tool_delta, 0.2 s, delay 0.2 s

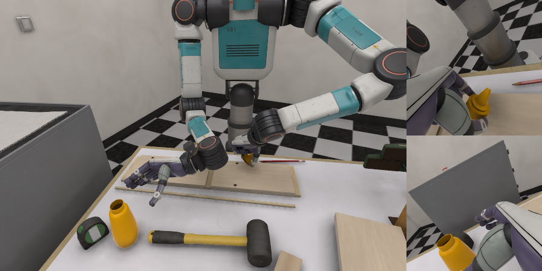R -192 429 457, -60 42 -68, -75 -1 66, 93, tips 15 -10 122, 21 103 119, 4 105 123, -13 105 119, -28 102 98. L 131 495 666, 1 100 3, 47 2 -88, 17, tips 15 -21 122, 15 -73 123, 7 -33 70, -8 -29 64, -17 -31 56. Camera 555, -3 50 86, 100 5 0

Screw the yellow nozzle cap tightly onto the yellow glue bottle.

R500500500t500500500i500500500r500500500 L508530503503532487485t502484496i502515498m500500501r500500500l500500501
